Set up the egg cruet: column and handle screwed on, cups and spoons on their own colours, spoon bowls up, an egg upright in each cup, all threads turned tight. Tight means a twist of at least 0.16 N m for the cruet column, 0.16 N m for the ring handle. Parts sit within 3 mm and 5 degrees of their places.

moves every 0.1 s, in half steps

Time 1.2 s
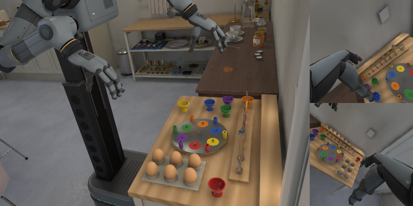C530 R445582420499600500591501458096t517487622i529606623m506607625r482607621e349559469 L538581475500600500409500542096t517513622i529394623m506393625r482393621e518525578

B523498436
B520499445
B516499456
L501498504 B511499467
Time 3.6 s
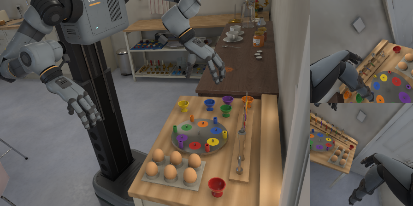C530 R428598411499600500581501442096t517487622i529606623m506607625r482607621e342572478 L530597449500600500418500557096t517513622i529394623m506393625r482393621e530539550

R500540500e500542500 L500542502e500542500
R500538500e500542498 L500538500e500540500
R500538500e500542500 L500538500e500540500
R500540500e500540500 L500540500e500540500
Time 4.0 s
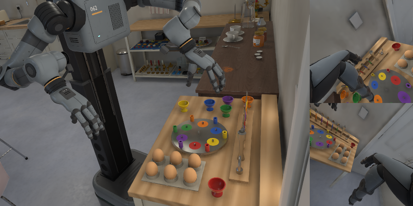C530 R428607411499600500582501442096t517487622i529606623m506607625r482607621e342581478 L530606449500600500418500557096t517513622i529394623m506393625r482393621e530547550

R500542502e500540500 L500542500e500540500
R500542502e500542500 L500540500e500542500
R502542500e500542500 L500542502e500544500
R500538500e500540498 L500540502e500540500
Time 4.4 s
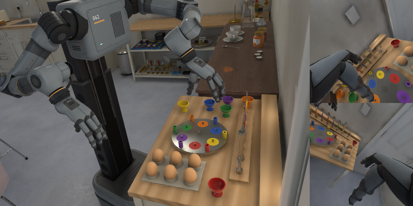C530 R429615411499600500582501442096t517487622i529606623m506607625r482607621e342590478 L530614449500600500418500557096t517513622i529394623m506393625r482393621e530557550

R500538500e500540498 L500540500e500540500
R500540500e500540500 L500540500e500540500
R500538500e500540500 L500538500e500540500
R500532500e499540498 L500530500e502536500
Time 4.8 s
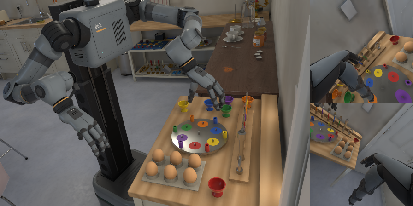C530 R429624411499600500582501442096t517487622i529606623m506607625r482607621e342599478 L530623449500600500418500557096t517513622i529394623m506393625r482393621e530565550

R500520500e499530496 L500518500e502528500
Re501514496
R500500502
hold
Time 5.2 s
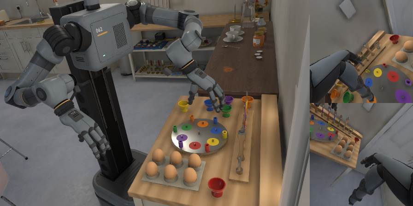C530 R429626411499600500582501442096t517487622i529606623m506607625r482607621e342603477 L530624449500600500418500557096t517513622i529394623m506393625r482393621e530569550

hold
hold
R523498491500498500500t500503501i500497501m500497500r500497500 L505494522
R550492484t500508502i499492501m500491500r501491500 L511484546
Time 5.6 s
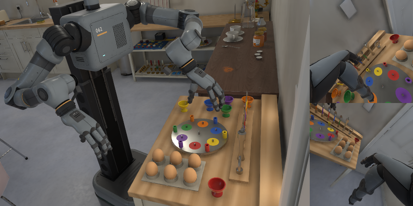C530 R432626410499600500582501443096t517488622i529604624m506606625r482605621e343603475 L530623452500600500418500558096t517513622i529394623m506393625r482393621e531568552

R575486480500496500500t500511502i499489501m500488500r501488500 L519474571
R592484478500494500500t500510501i499488500m500488500r501489500 L523470586
R604482479498494500500t500512500i499489500m500488500r501489500 L525466597
R604482481498494500500t500510500i499488500m500488500r501488500 L522466599
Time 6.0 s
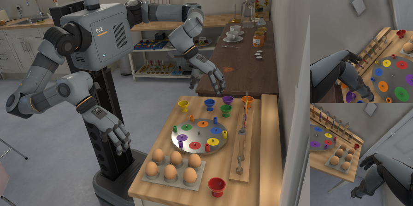C530 R452622405499600500584501446071t517502624i527589625m506590625r484591621e354604457 L535617471500600499418501557096t517513622i529394623m506393625r482393621e537564569

R605482483500494500500t500510500i499488500m500488500r501488500 L522466599
R604482487500494498500t500511500i499489500m500488500r501488500 L522468599
R608482490499494498500t500509500i500495500m500495500r500495500 L524472599
R607484492499494498500t500508500i500496500m500495500r500495500 L523480597
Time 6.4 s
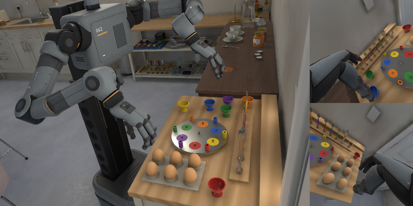C530 R475619402499600500587501450048t517514624i526578625m506579625r485579621e372602441 L540610492500600500418501557096t517513622i529394623m506393625r482393621e537558591

R608484497499494498500t500505499i500494499 L519496579
R607486500500492498500t500499500i500498500 L514512559
R607488500500492498500t500501500i500499500 L509512531
R609490503499494498500i500502500
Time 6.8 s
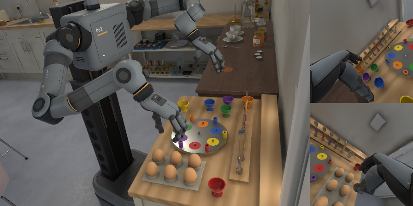C530 R498616402499600500589501454043t517516624i526575625m506576625r485576621e393600433 L542611502500600500418500557096t517513622i529394623m506393625r482393621e534555605

R610490507499494498500i500501500
R611490512500494498500
R610492513500492498500
R609496517499492498500
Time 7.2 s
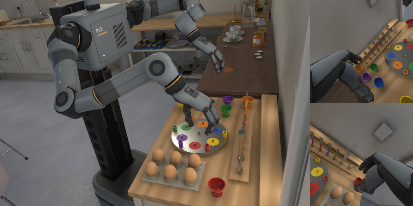C530 R521614404499600501591501459042t517517624i526576625m506576625r485576621e415596432 L542611502500600500418500557096t517513622i529394623m506393625r482393621e534555605

R608500521499494498500
R608504523499494498500
R605514527500494498500
R596524528500494498500
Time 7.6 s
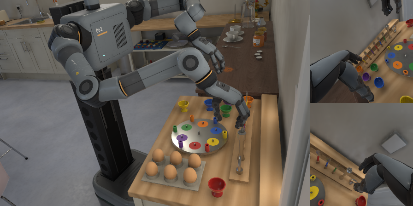C530 R544615409499600501593501462042t517517624i526576625m506576625r485576621e435590436 L542611502500600500418500557096t517513622i529394623m506393625r482393621e534555605

R572538525499494498500
R545544518499494498500
R522532510 L498500500
hold
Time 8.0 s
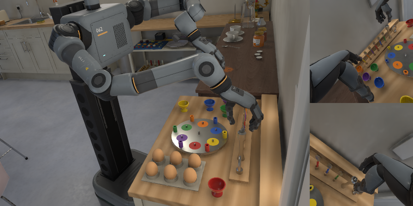C530 R553622412500600500594500465042t517517624i526576625m506576625r485576621e444588442 L542612502500600500418500557096t517513622i529394623m506393625r482393621e534555605

R500504502
hold
hold
hold
R501512504
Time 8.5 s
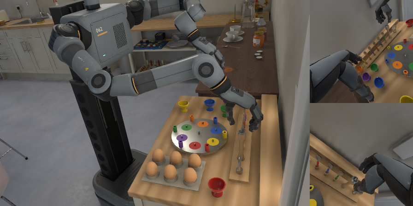C530 R553622412500600500594500465042t517517624i526576625m506576625r485576621e444588442 L542612502500600500418500557096t517513622i529394623m506393625r482393621e534555605

R502526507
R501538504
R500542500t500503500i500498500m500497500r500497500
R500538500t500509500i499492500m500491500r501491500
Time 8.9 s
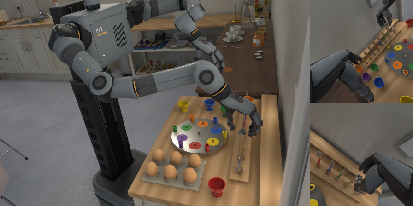C530 R553630412500600500594500465042t517518624i526576625m506576625r485576621e444590443 L542612502500600500418500557096t517513622i529394623m506393625r482393621e534555605

R500530500t500512500i499488500m500488500r501488500
R500516500t500505500i499494500m500495500r500495500
Rt500506498i500497499m500498499r500495500
Rt501512497i500496499m500498499r500496500
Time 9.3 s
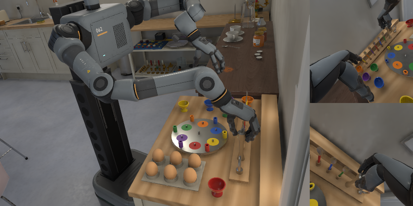C530 R553634412500600500594500465024t517527624i525567624m506567625r486567621e444592444 L542612502500600500418500557096t517513622i529394623m506393625r482393621e534555605

Rt501517495i499492498m500495498
Rm500494498
Rt500510497i500494498r500498500
hold
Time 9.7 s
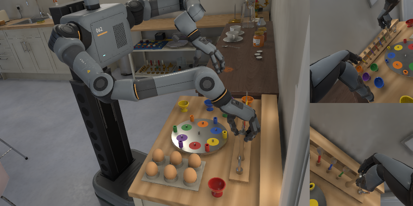C530 R553634413500600500594500465019t517531623i525565624m506568624r486562621e444592444 L542612502500600500418500557096t517513622i529394623m506393625r482393621e534555605

hold
R500474500i500495499
R497450505
R481440526500496500500t502511497m500493498
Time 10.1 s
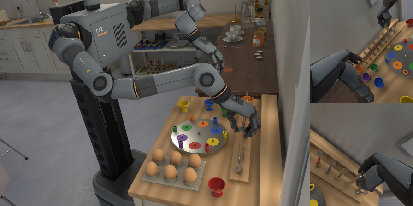C530 R553629413500600500594500465019t517531623i525565624m506567624r486561621e444591443 L542612502500600500418500557096t517513622i529394623m506393625r482393621e534555605

R461452550500494502500t502510498
R445470571500492502500t502511497i500494498
R436490583502490500500t501513496i499493498e437540488
R432504588502488500500t501515495i499492498m500493498
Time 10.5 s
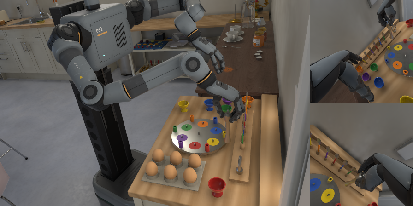C530 R542622426500600500596500471019t518530623i525564624m506567624r486561621e433597440 L542612502500600500418500557096t517513622i529394623m506393625r482393621e534555605

R432510590502488500500t501516495
R434510590501488502500t501516495i499491497m500491497r500499500
R437510587500490502500
R444510573500492500500
